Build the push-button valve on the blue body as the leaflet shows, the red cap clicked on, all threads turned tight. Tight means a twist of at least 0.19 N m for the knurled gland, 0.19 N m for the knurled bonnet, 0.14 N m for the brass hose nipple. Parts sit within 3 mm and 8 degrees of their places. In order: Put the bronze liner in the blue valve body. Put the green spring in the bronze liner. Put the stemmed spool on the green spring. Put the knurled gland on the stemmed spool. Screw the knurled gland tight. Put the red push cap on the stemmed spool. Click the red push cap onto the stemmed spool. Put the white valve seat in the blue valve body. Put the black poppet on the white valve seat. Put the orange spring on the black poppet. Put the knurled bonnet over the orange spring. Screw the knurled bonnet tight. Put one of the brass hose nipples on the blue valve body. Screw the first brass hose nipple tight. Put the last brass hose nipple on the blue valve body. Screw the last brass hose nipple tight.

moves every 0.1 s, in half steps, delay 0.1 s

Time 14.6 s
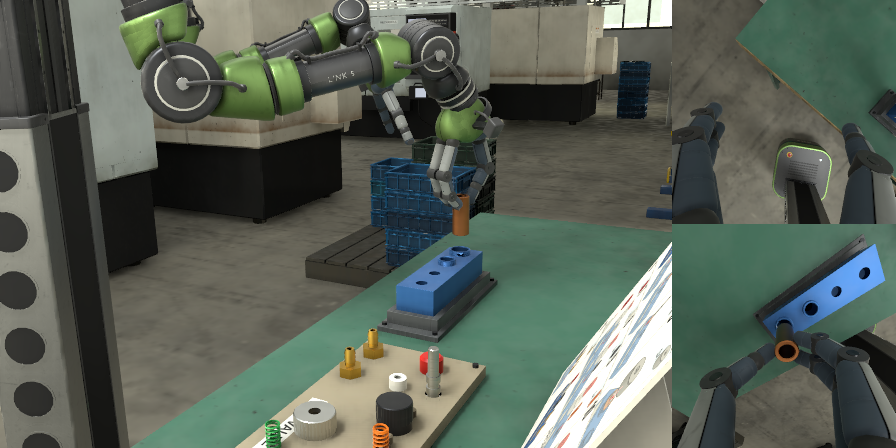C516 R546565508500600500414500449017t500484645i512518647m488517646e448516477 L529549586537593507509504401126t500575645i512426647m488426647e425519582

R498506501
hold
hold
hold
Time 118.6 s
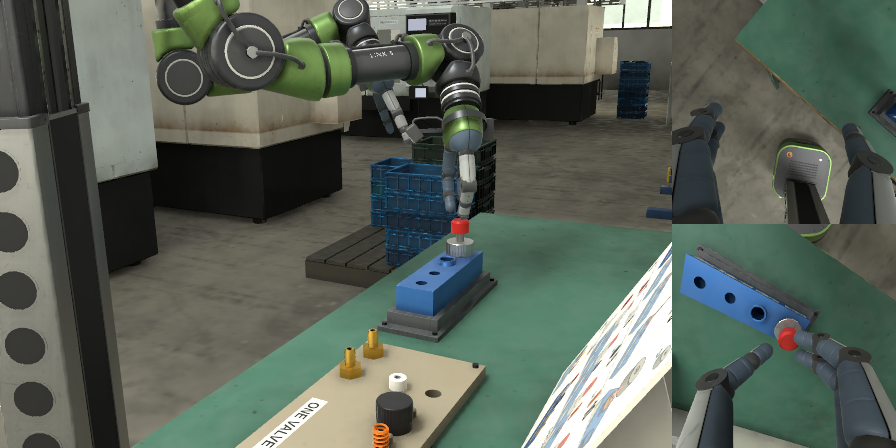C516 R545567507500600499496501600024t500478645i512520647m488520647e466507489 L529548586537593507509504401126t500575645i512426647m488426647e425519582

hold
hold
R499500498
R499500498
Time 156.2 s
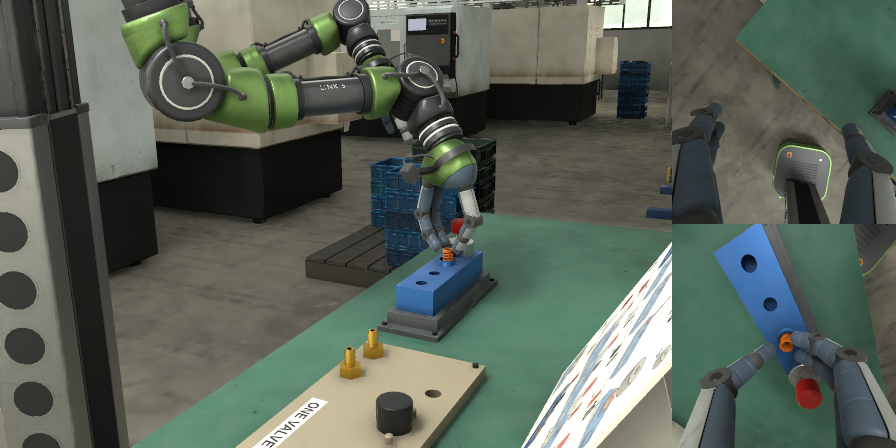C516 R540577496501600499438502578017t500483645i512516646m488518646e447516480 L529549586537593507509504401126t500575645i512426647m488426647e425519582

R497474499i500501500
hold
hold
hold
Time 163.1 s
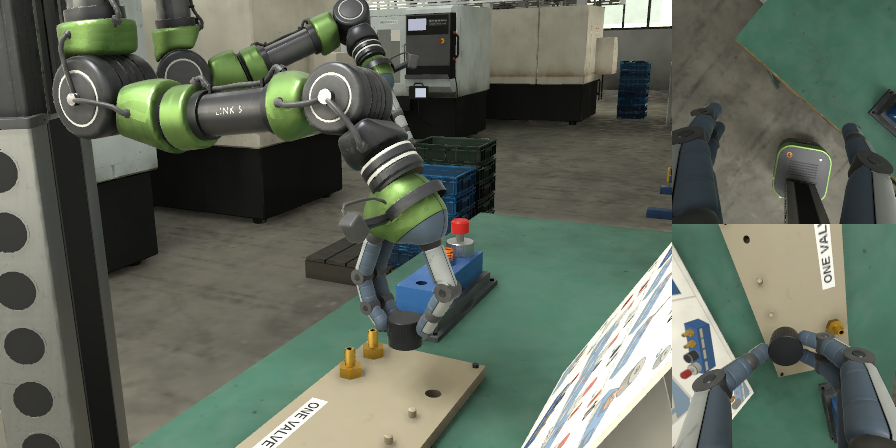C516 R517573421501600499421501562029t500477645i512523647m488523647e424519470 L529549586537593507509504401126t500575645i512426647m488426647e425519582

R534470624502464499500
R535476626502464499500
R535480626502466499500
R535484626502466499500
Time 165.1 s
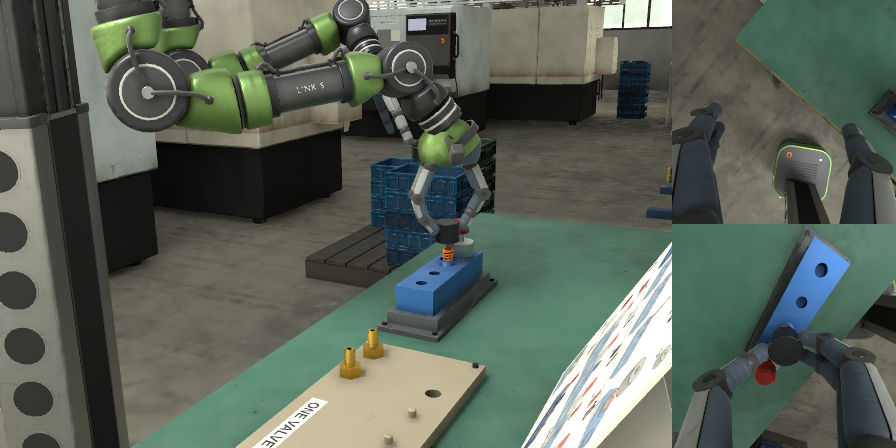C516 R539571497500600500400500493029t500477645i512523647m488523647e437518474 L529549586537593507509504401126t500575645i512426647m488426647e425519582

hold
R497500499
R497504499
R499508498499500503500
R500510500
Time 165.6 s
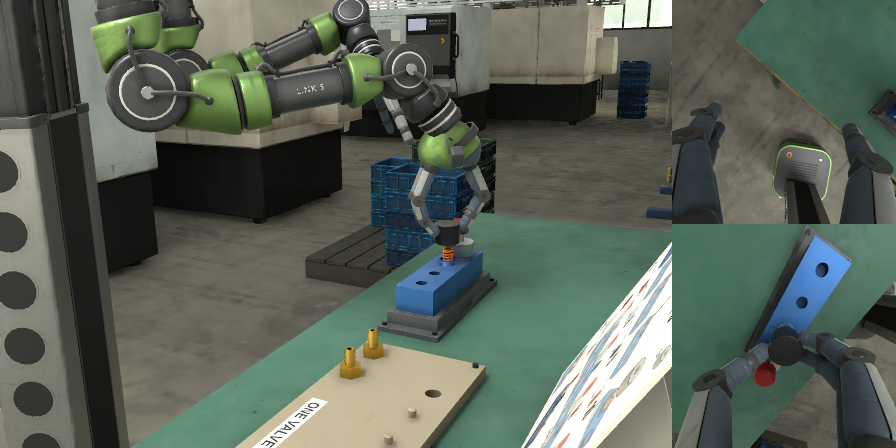C516 R539573496500600500400500493029t500477645i512523647m488523647e438518474 L529549586537593507509504401126t500575645i512426647m488426647e425519582

R500510500
R498510501
R497510499
R497510499
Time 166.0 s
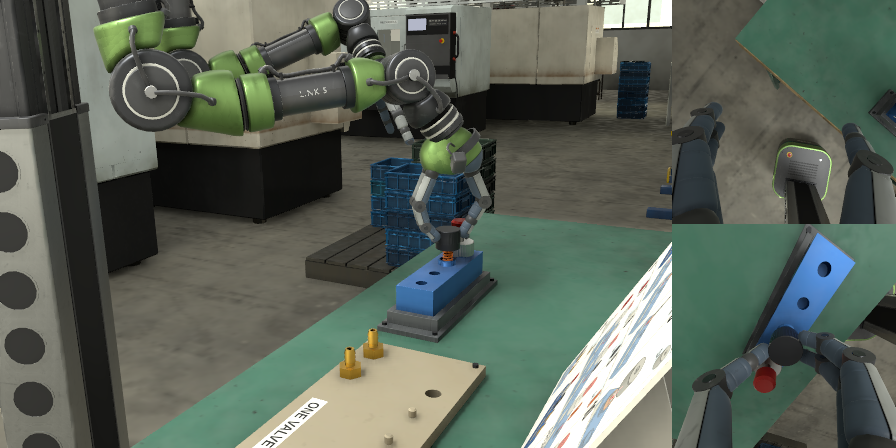C516 R539575497499600500400499493029t500477645i512523647m488523647e438518474 L529549586537593507509504401126t500575645i512426647m488426647e425519582

R497510499
R497510499
R498510501
R498510501
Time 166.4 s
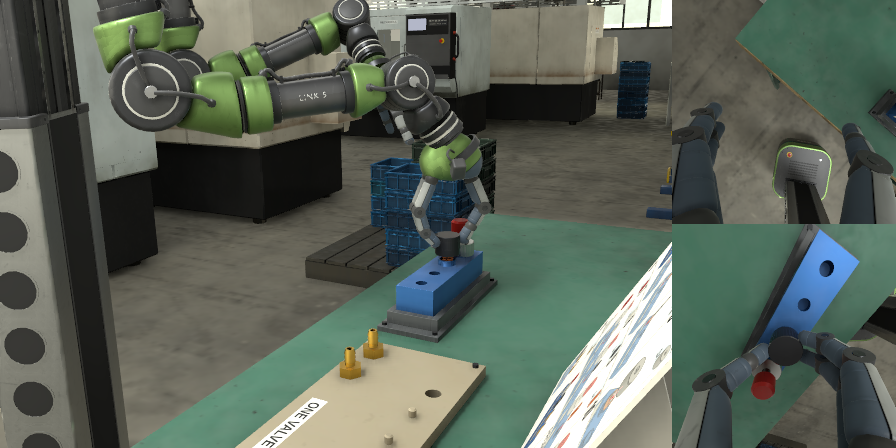C516 R539577496499600500400499493029t500477645i512523647m488523647e438518474 L529549586537593507509504401126t500575645i512426647m488426647e425519582

R498510501
R497510499
R497510499
hold
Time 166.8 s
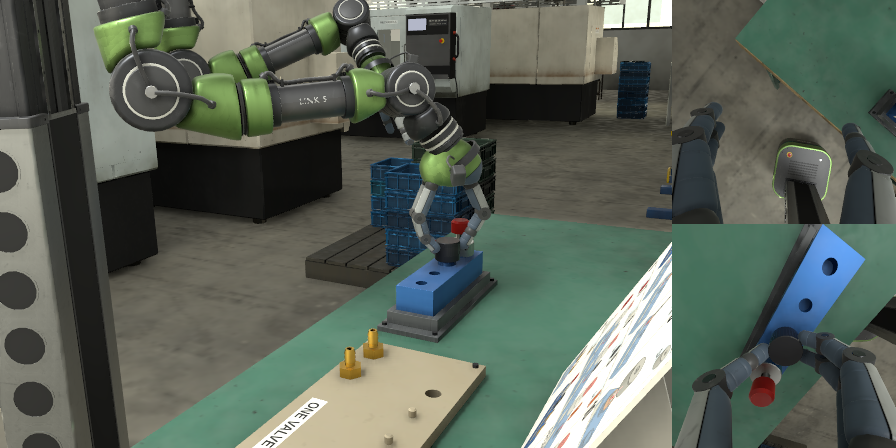C516 R539579496499600500400499493029t500477645i512524647m488523647e438518475 L529549586537593507509504401126t500575645i512426647m488426647e425519582

hold
hold
R497500499499512498500
R497500499499524498500
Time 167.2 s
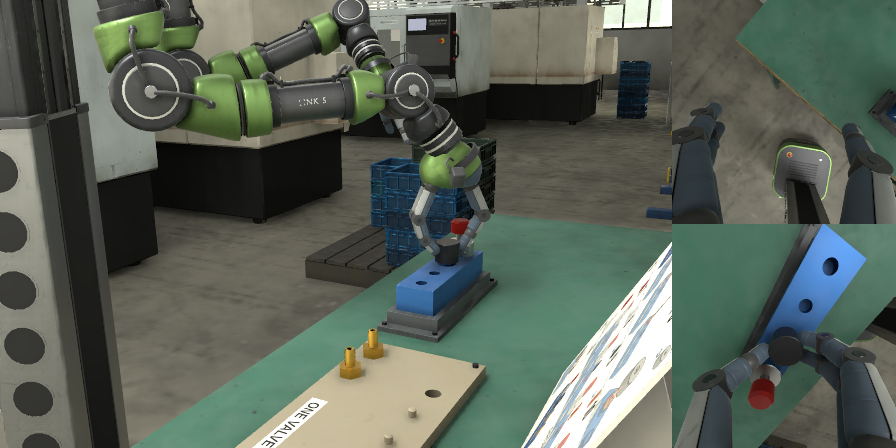C516 R539579496499600500400499494029t500477645i512524647m488523647e438518475 L529549586537593507509504401126t500575645i512426647m488426647e425519582

R497500499499534498500
R499500498502538499500
R499500498502538499500
R497500499501542497500
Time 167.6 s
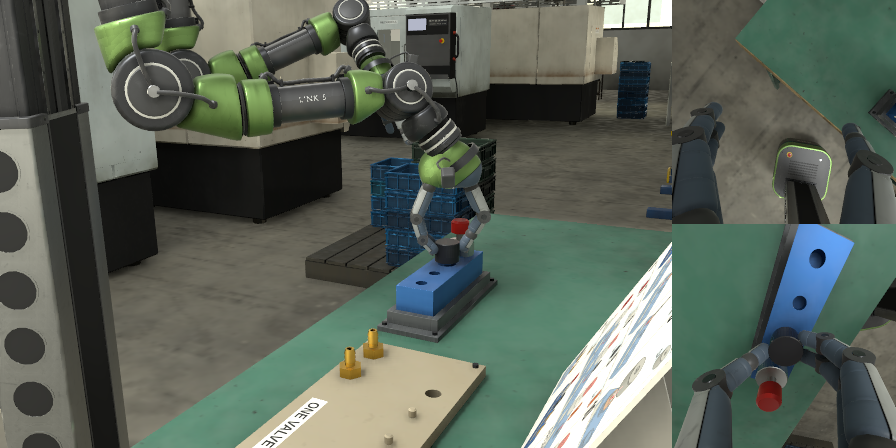C516 R539579496500600500401500516029t500477645i512524647m488523647e439518475 L529549586537593507509504401126t500575645i512426647m488426647e425519582

R497500499499562498500
R497502499500584500500
R497502497500600500500
R497500497500604500500
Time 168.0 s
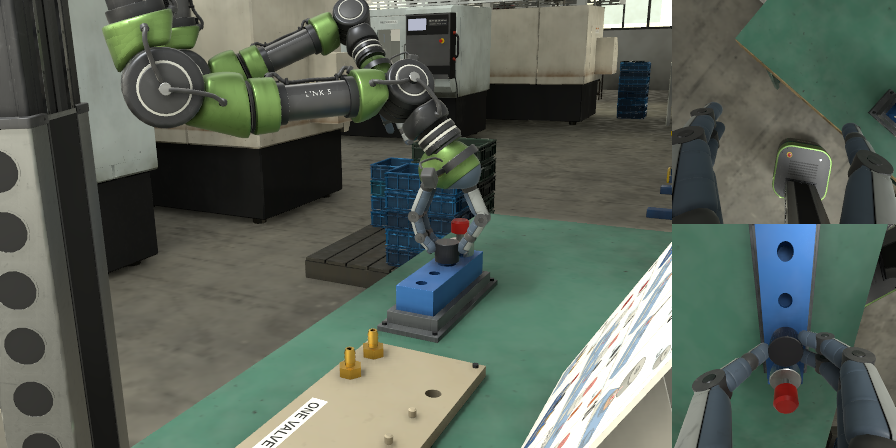C516 R539579496500600501418500557029t500477645i512523647m488523646e443517478 L529549586537593507509504401126t500575645i512426647m488426647e425519582

R497500497500606500500
R497500499498600501500
R497500499498570501500
R497500499498536501500
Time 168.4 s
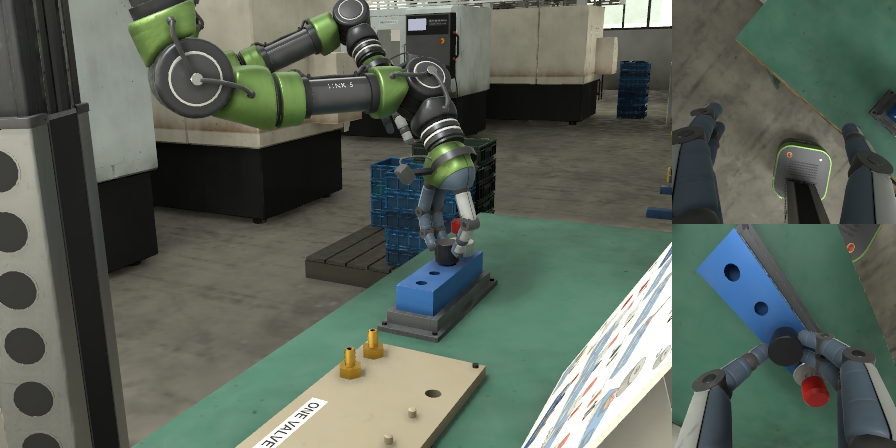C516 R539579496501600500459500591029t500477645i512523647m488523646e450515481 L529549586537593507509504401126t500575645i512426647m488426647e425519582

hold
hold
hold
R499500498500492500500t500505499i500496499m500495499
R499498498500480500500t500501500i500499500m500499500
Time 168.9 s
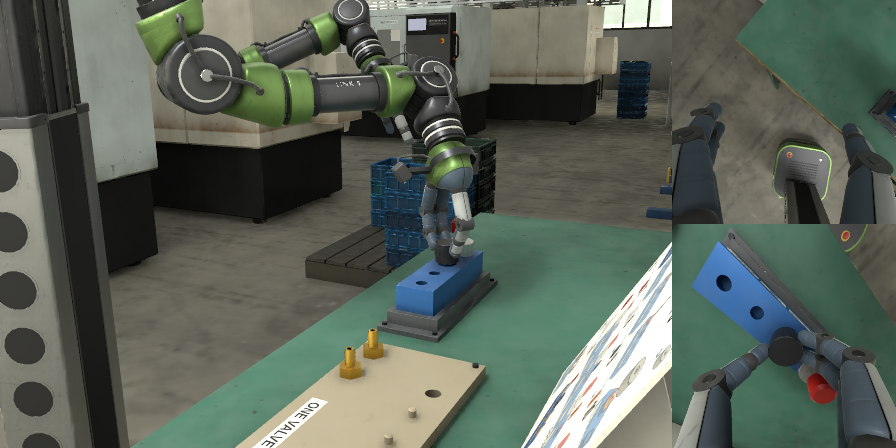C516 R539579496500600500467500594029t500477645i512523647m488523646e453514482 L529549586537593507509504401126t500575645i512426647m488426647e425519582

R497498499502442499500t500498500i500501500m500502500
R498500501502404499500t500497500i500502500m500503500
R498500501500376500500t500497500i500503500m500503500
R500498500499366498500
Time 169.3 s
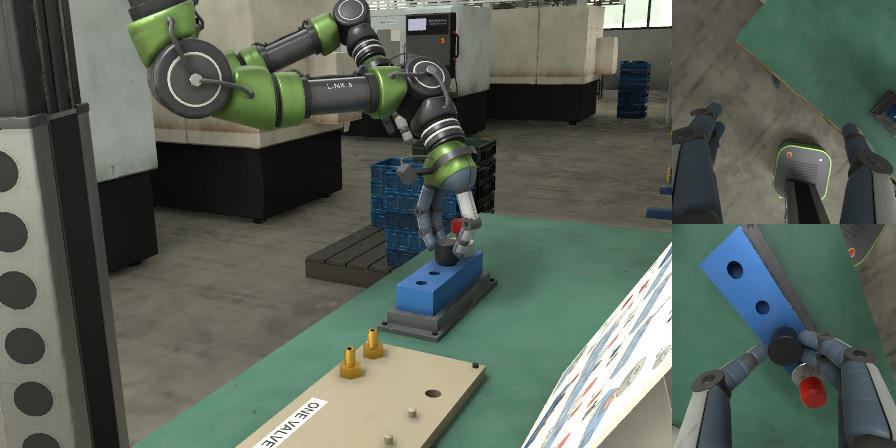C516 R539580496499600501434499575034t500474645i512525647m488525647e445516479 L529549586537593507509504401126t500575645i512426647m488426647e425519582

R500498500499368498500
R500498500501376497500t500499500m500501500
R502498499501408496500
R502496499501448496500t500499500
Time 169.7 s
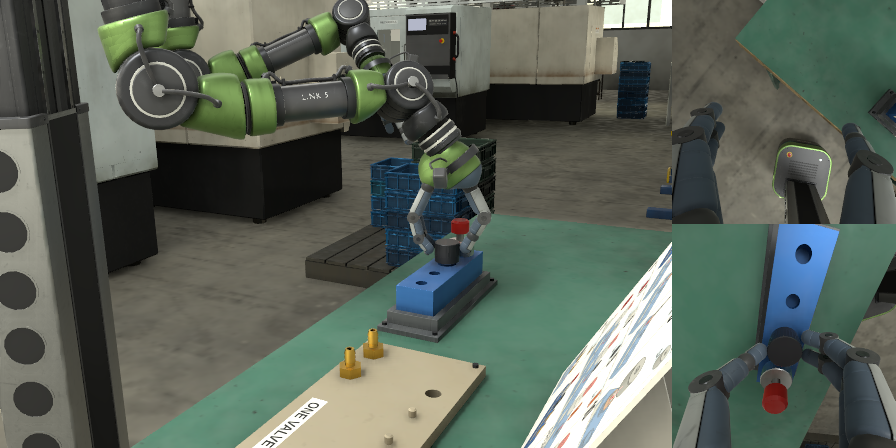C516 R539579497499600500400499507037t500473645i512527647m488527647e438518475 L529549586537593507509504401126t500575645i512426647m488426647e425519582

hold
hold
hold
hold
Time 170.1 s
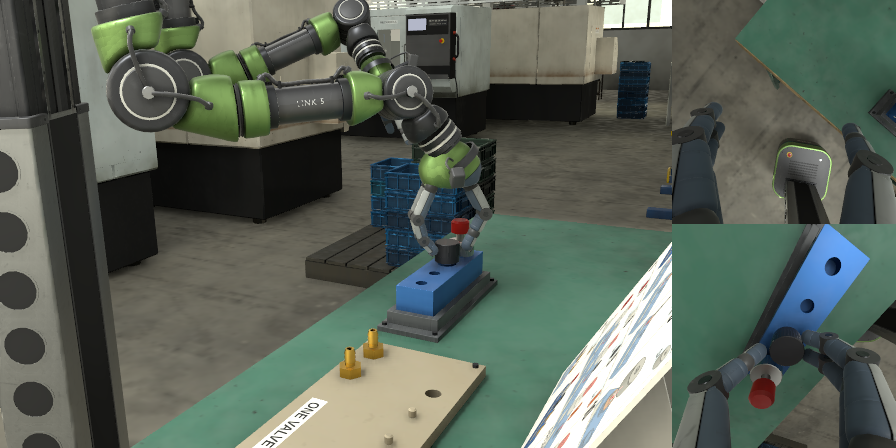C516 R539579496501600500400501492038t500472645i512527647m488527647e437518474 L529549586537593507509504401126t500575645i512426647m488426647e425519582

hold
R497500499500502500500t500505500i500494500m500495500
R495500498
R496500499500508500500t500502500i500498500m500498500
R497498499500518500500t500505498i500496498m500495498
R497500499501552502500t500513495i500491496m500490496
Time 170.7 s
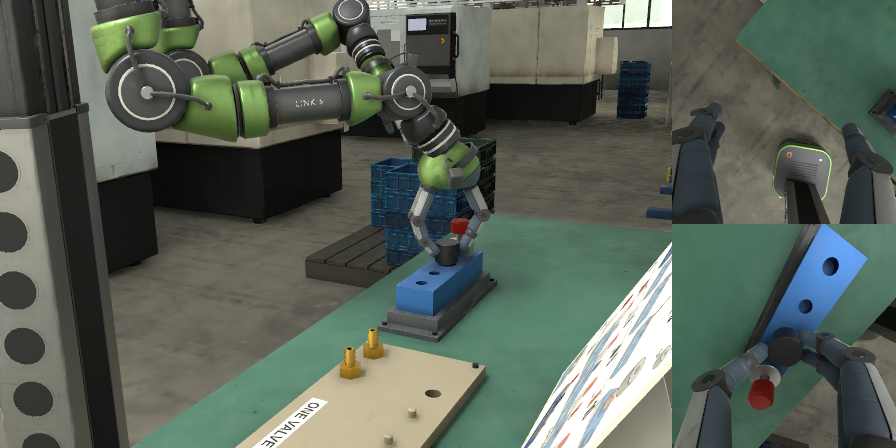C516 R539579496501600500400501495032t500475646i512524647m488524647e437518474 L529549586537593507509504401126t500575645i512426647m488426647e425519582

R497500499501588502500t500519492i500486495m500485495
R497498499500616500500t500521491i500485495m500484495
R497498497499630498500t500523490i500483494m500482494
R497496497497636499500t500524490i500482494m500481494
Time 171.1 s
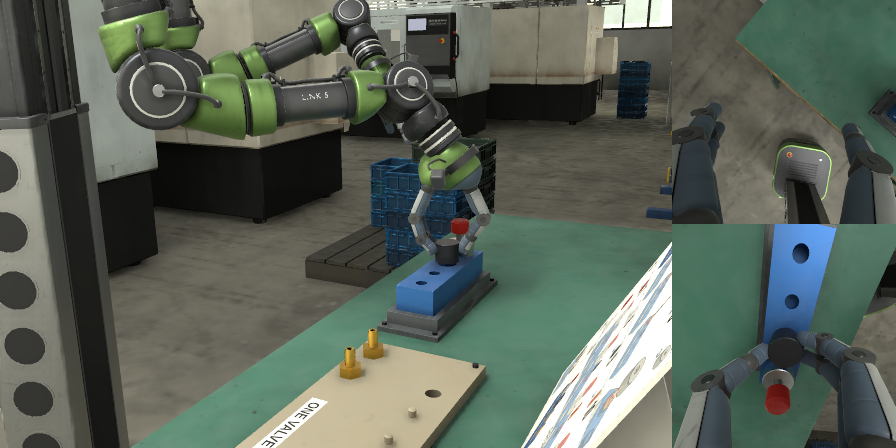C516 R539580496500600501411499546028t500477644i512522646m488523646e442517477 L529549586537593507509504401126t500575645i512426647m488426647e425519582

R496496499498636501500m500481493
R497496499498602501500
hold
hold
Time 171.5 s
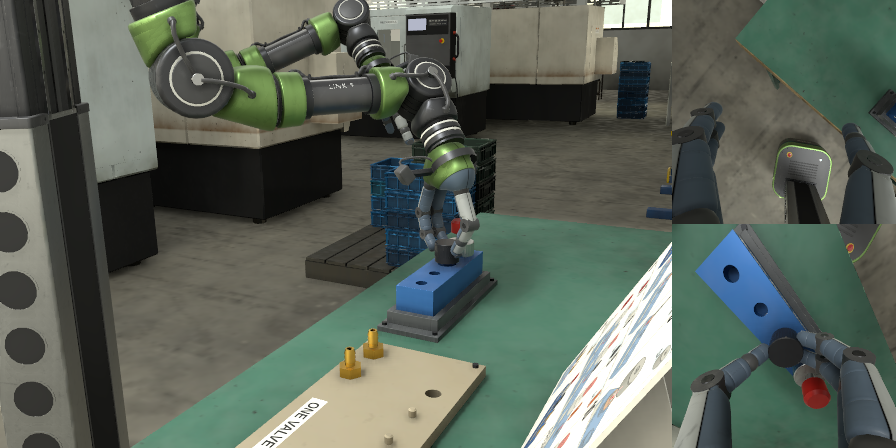C516 R539580496500600501460500592028t500478644i512522646m488523646e451515481 L529549586537593507509504401126t500575645i512426647m488426647e425519582

hold
hold
hold
hold
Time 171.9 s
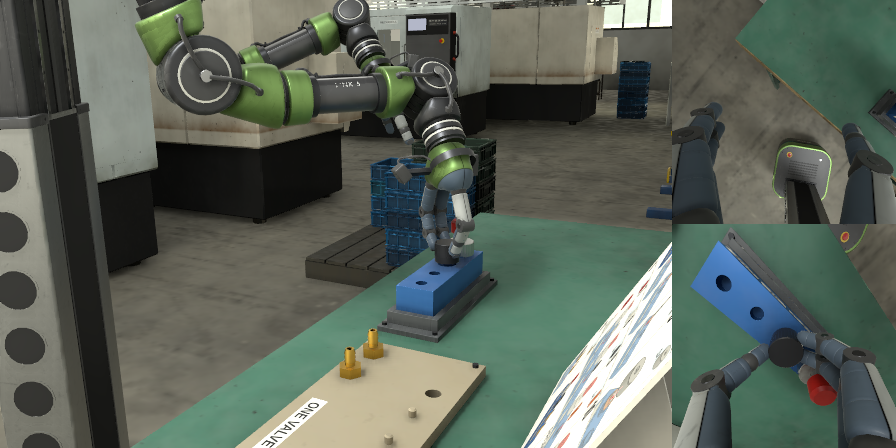C516 R539580496500600500467500594028t500478644i512522646m488523646e452514482 L529549586537593507509504401126t500575645i512426647m488426647e425519582

Rt500522491
R497494499499502498500
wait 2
R499494498500500500500
hold
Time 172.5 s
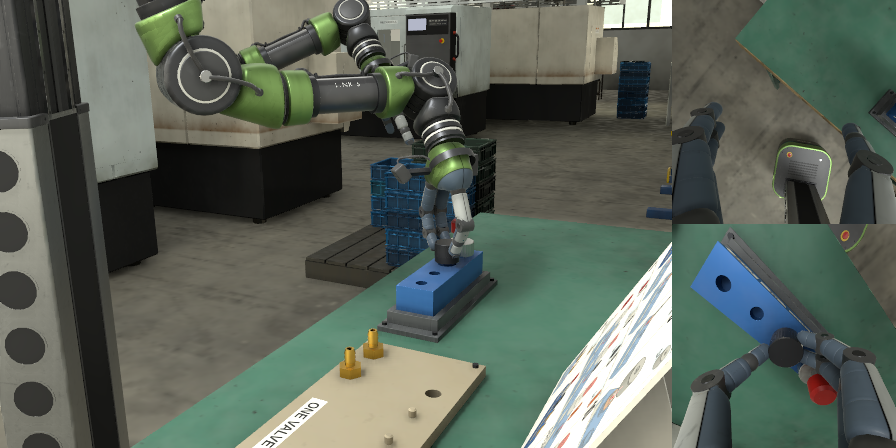C516 R539580496500600500467500594028t500478644i512522646m488523646e452514482 L529549586537593507509504401126t500575645i512426647m488426647e425519582

hold
R497494499500494500500t500514496i500489497m500489497
R497494499500480500500t500502500i500498500m500498500
R499494498500442500500t500499500i500501500m500501500
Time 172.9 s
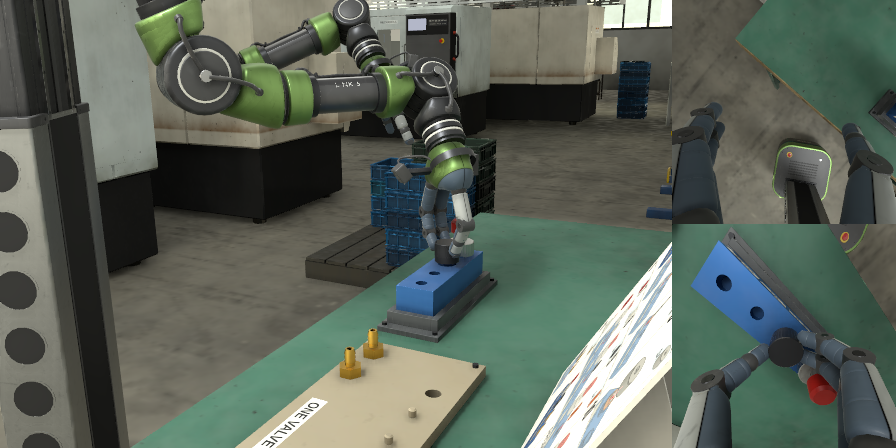C516 R539579496500600500463500593029t500477644i512523646m488523646e452514482 L529549586537593507509504401126t500575645i512426647m488426647e425519582

R499496498500404500500t500498500i500502500m500502500
R498498501499376498500
R496500499499366498500
R498500501501368497500
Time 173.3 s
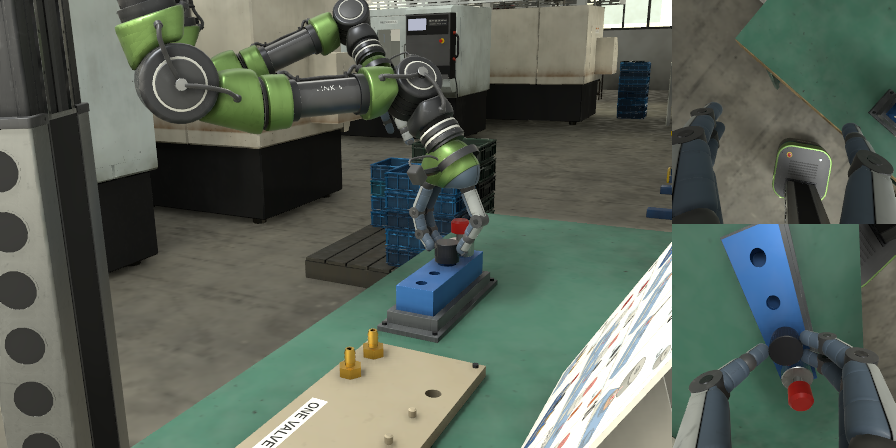C516 R539579496499600500414499551033t500475644i512525646m488525646e442517477 L529549586537593507509504401126t500575645i512426647m488426647e425519582

R500500500501376497500t500500499
R500498500501408497500
R500498500501448496500t500501499
hold
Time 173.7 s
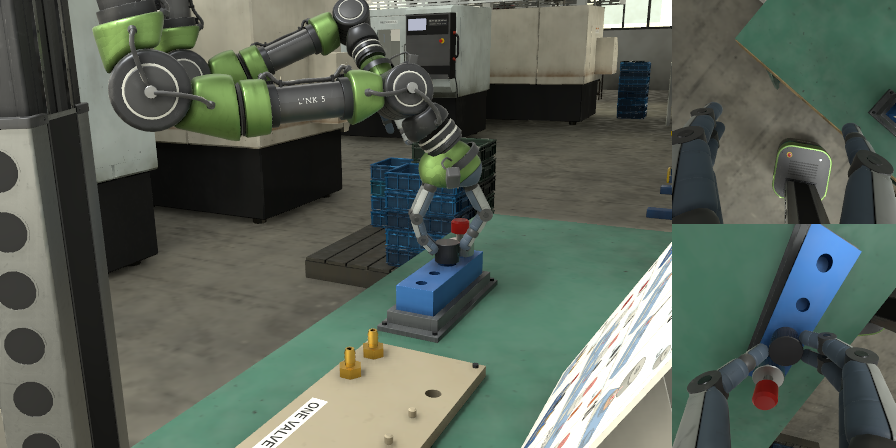C516 R539579496500600500400500494033t500475644i512525646m488525646e438518474 L529549586537593507509504401126t500575645i512426647m488426647e425519582

hold
R497498499500500500500
Rt500498502i500499500m500499500
Ri500497500m500497500
R497500499500502500500t500505500i500494499m500494499
R497500499500506500500t500518494i500486496m500485496
